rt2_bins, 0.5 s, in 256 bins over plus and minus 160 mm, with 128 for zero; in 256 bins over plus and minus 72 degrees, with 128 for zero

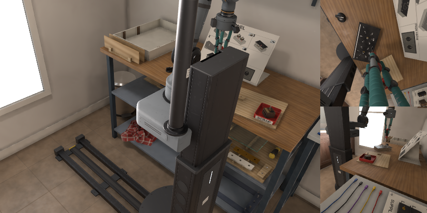R 171 -438 1078, 1 0 -100, 40 -92 0, 31. Base. Camera -543 791 1745, 54 -59 -60, -72 -70 5

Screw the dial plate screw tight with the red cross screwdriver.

0 128 128 121 128 128 57 255 128 128 128
